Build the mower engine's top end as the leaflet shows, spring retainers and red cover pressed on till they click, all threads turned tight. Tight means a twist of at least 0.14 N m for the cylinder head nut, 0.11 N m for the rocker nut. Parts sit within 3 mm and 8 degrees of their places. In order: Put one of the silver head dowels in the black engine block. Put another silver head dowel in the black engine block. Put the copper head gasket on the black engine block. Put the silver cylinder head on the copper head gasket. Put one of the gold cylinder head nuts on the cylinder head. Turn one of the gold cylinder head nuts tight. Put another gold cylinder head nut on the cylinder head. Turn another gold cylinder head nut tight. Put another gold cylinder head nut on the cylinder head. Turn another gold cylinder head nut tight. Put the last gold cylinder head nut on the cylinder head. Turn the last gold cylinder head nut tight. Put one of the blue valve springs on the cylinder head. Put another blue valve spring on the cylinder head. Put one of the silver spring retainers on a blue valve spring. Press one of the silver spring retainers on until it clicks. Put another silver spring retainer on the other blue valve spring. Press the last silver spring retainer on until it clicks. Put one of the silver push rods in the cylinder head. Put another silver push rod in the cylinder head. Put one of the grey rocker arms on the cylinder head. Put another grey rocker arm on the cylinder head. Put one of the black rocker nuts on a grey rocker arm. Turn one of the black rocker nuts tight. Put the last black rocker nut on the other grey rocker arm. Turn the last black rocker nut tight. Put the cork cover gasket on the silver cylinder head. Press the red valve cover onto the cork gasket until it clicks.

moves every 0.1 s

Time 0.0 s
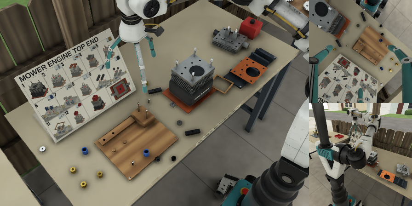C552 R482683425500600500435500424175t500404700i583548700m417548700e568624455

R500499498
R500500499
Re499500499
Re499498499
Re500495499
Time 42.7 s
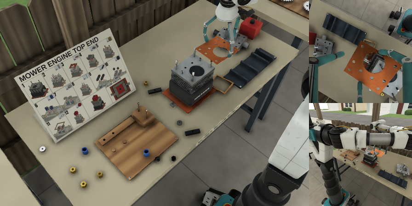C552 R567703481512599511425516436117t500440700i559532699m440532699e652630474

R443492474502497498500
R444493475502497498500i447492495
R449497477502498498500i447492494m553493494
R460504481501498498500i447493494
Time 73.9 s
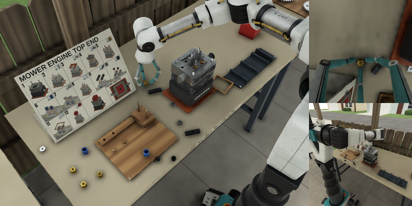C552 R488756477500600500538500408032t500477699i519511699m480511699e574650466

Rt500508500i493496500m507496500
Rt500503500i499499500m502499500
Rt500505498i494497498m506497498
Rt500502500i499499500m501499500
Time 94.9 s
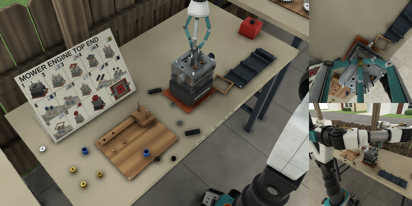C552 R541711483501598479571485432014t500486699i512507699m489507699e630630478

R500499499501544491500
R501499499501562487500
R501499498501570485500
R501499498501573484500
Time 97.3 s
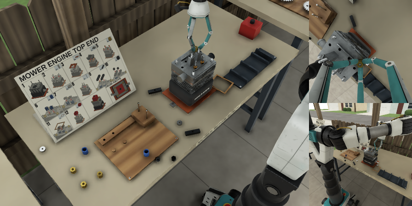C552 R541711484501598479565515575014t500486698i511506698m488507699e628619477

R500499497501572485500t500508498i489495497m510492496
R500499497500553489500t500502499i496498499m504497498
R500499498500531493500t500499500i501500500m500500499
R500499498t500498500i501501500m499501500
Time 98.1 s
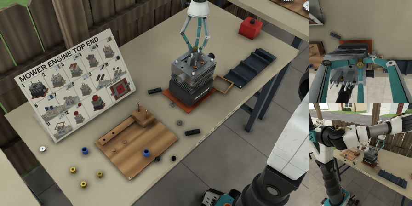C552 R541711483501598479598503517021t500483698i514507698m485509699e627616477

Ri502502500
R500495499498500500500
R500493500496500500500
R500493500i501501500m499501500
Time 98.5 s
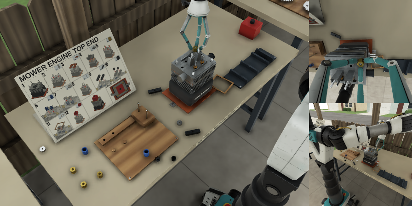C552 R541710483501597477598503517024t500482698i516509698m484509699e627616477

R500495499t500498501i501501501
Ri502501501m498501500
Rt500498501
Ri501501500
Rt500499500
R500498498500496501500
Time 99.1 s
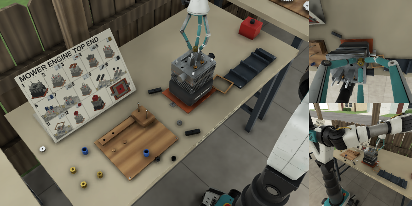C552 R541709483501597476598503517028t500480699i518510699m482510699e627616477

R500498498500478506500e500503501
R500499498499456511500
R501499499499438515500
R501499499499430517500e502512502
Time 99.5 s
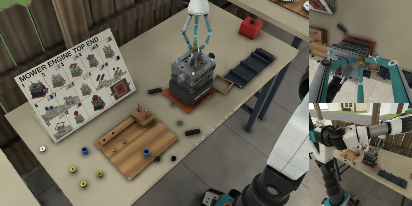C552 R541709483501597475586512550029t500479699i518510699m482510699e627617477

R501499499500427519500
R500498498499426519500e503508501
R500498498499425519500
R500498498499424519500
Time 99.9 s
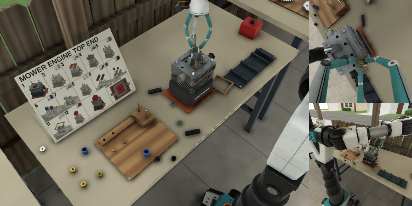C552 R541709483501597475522524595029t500479699i518510699m482510699e628620477

R500499499500424519500e503509501
R500500499499425519500
R501499498499425519500
R500499498499425519500
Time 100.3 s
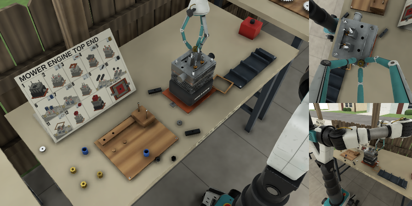C552 R541709483501597475443521579029t500479699i518510699m482510699e628623478

R500499499499425519500e501509501
R500499499500425519500
R500498499500425519500
R500499498500425519500e501508501
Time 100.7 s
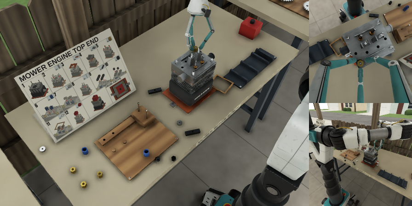C552 R541709483501597476401504512029t500479699i518510699m482510699e629626478

R500498498499424519500
R500499498499424519500
R500499498499424519500e501507500
R500499498500425519500
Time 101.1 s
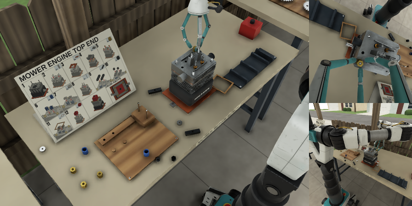C552 R541709483501597475424485437029t500479699i518510699m482510699e629629478

R500498498500425519500
R500498498500425519500e501506501
R500498499499425519500
R501500499499425519500
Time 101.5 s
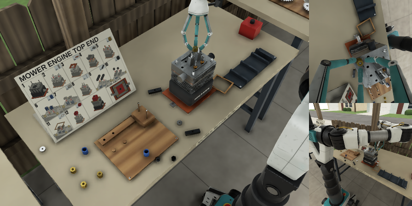C552 R541709483501597476496476403029t500479699i518510699m482510699e629630478

R500502499499425519500e502507500
R500505498500428518500t500502500i498499500m502499500
R500504498502447513500t500505500i493496500m507496500
R500503497504468508500i496498500m504498500
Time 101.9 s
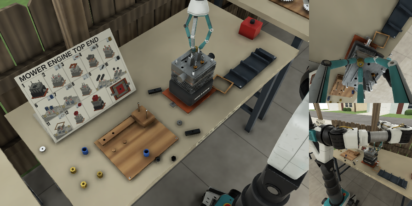C552 R541711483501597476567481428024t500482699i516509699m484509699e629632479

Rt500505500i496498500m504498500
Rt500505500i497498500m503498500
Rt500502499i497498499m503498499
R500499498501500500500t500506498i492495497m507496497
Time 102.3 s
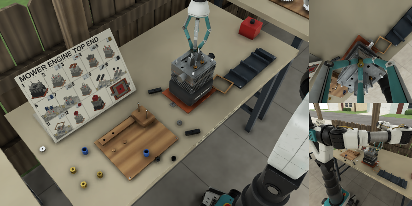C552 R541711483501598479576486437017t500485700i513508700m487507700e630633478

Rt500508496i489493495m511494495
Rt500508497i488493495m512493495
R500498498500504499500t500510497i486492495m513492495
R500498498500523495500m514492495
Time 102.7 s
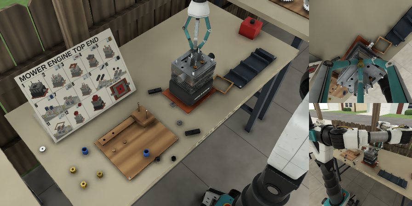C552 R541711483501598479575486436014t500487698i512507699m489507699e630633478

R500498498500546490500i486492495
R500498498501564486500t500510497e500497500
R501498499501573484500i484492494
R501498499501576484500m513491495
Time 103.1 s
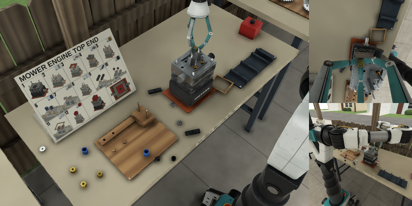C552 R541711483501598479528480406014t500487699i512506699m490507699e630632478

R501499498501578484500e500495500
R501499498501578483500
R501499498500578483500i483493494
R501499498500578483500e498495500
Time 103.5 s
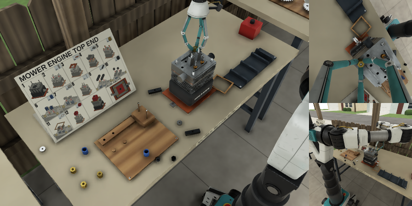C552 R541711483501598480447483417013t500487699i512506700m490507699e630631478

R501499498500578483500
R501498498501578483500
R500499498501578483500i483494493m512490495
R500499498501579483500
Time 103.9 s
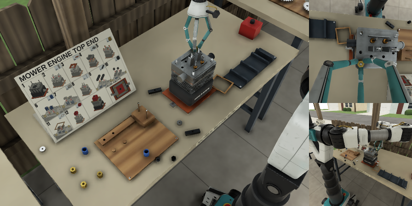C552 R541711483501598480401498484013t500487699i512506700m490507698e630629478

R500499498500579484500
R501499498500579484500
R501499497500574485500
R500499497500555488500
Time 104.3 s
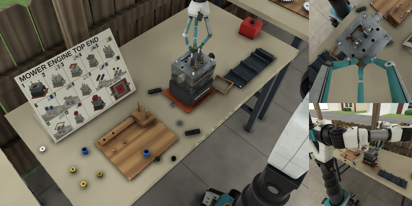C552 R541711484501598479423514562014t500486699i511506699m489507698e630629478

hold
R500499498m512489495
hold
hold
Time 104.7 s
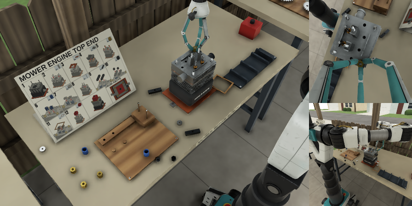C552 R541711483501598479444518581013t500486699i511506699m489507698e630629478

hold
R500499498500509498500t500513495i480493491m514487493
R500499497500518496500t500519492i473489487m522482489
R500499497500525495500t500520492i472488487m523482489
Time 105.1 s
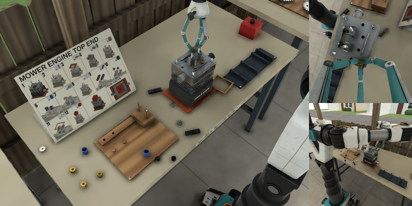C552 R541711483501598479450518585013t500487699i511506699m489507698e630629478

R501499498500527494500t500520492
R501499498500528494500
R500498498500528494500
R500498498500529494500
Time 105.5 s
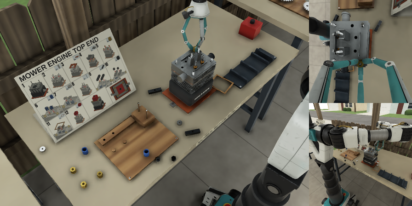C552 R541711483501598480478520595013t500487699i511506698m489507698e630629478

R500498498500529494500m522481488
R500498498500529494500
R500498498500529494500
R500498498500529494500i471491487m521479489e496481498
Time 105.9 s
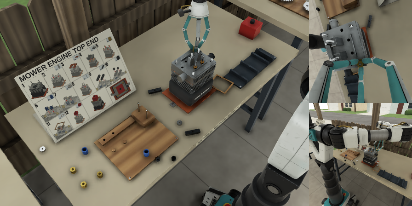C552 R541711483501598480509520598013t500487699i512504698m491508698e630629478

R500498498500529494500
R500498498500529494500i469492487m519478489
R500499498500528494500
R500499498500521496500i468494487m518476488
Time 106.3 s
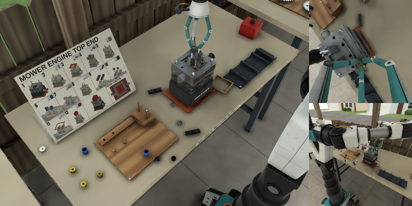C552 R541711483501598479539519590013t500487699i513503698m491509698e629624478

hold
Ri467495487m517474488
hold
Ri467496487m517473488
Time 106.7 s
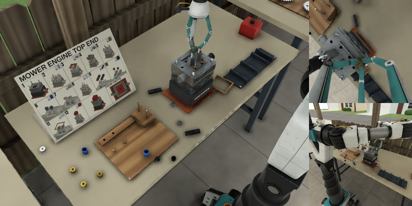C552 R541711483500598480548518586013t500487699i513503698m491509698e630624478

hold
Rt500515494i477493491m516485492
Rt500505499i491499498m504493498
Rt500499500i501500500m499500500
Rt500499500i501501500m498500500
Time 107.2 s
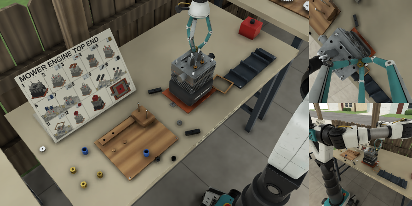C552 R541711483500598480548518586015t500486699i514503698m491510699e630624478

Rt500498500i501501500m498500500
Rt500498500i501501500m498500500
Rt500496500i503502500m497501500
Rt500498500i503503500m497501500
Rt500498500i503503500
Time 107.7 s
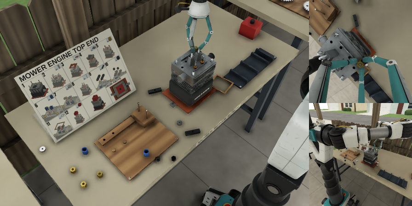C552 R541711483501598479549518585022t500483699i516505698m487511699e629624478

hold
R500498499i502502501
R500495499498500499500t500498500
R500493500496500499500
R499493499i500499500
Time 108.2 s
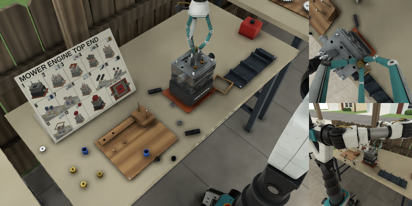C552 R541711483501597478549519585025t500481699i518507699m486512699e629624478

R500495499i499500500m499500500
Ri499502500m497499500
Rt500499501
Ri500502501m497499501
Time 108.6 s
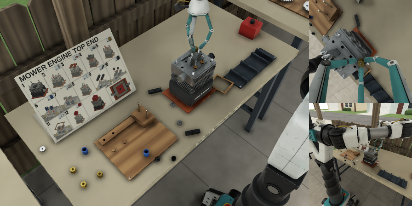C552 R541710483501597476549520585027t500480699i517509699m483511699e628624478

Ri501502501
R500496499
R500482498
R500465498
R500452498e503483497
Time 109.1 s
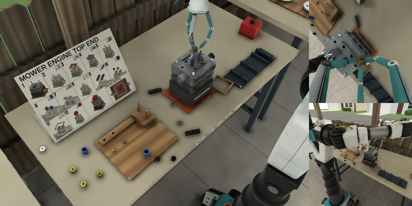C552 R541706483501597476549521585029t500480700i518510700m482511700e629623478

R501448498e501481497
R501461498
R500476499
hold
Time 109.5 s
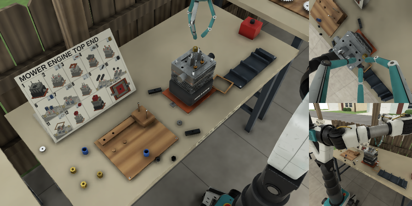C552 R541693483501597476549520585029t500480700i518510700m482511700e629617477

hold
hold
hold
B500502500
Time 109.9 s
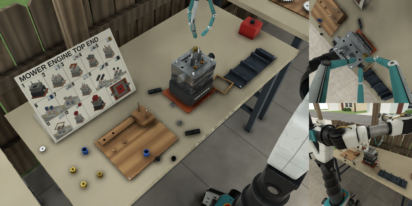C552 R541692483501597476549520585029t500480700i518510700m482511700e629617477

B501508500
B502518500
B503529500
B504538500
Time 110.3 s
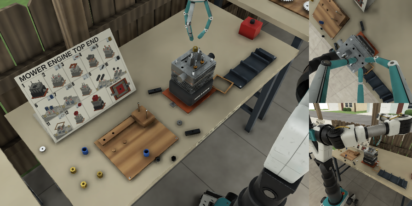C552 R536693478501597475549521585029t500480700i518510700m482511700e624617472

B505546500
B506553500
R500499497500500500500 B506559500
B507563500
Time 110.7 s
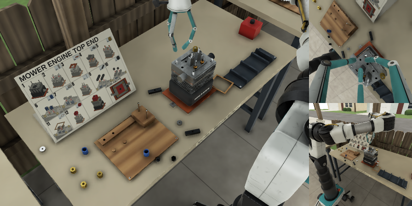C552 R518692461501597476549520585029t500480700i518510700m482511700e608617457

R501499499 B508567500
B508570500
B508571501
B508571501
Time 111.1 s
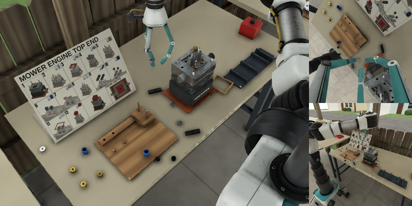C552 R497692441501597476549521585029t500480700i518510700m482511700e587617438

B508570500
B507567500
B506562500
B506557500
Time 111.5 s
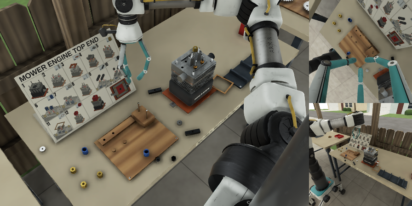C552 R476692422502597476549520585029t500480700i518510700m482511700e567617418

B506550500
B505543500
B503534500
B503525500
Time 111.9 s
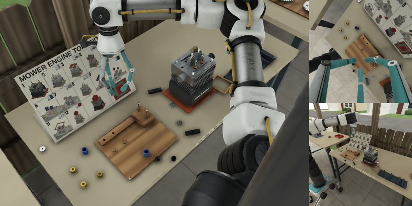C552 R464692410502597476549520585029t500480700i518510700m482511700e554617405

B502515501
hold
hold
hold
